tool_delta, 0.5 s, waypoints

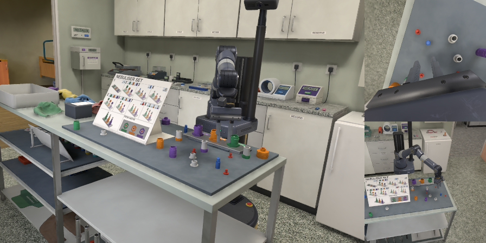R 173 313 994, 0 97 -23, -100 0 3, 30. Base. Camera 421, 1 25 97, 100 -6 0

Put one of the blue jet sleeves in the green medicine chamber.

R545520527499506504500
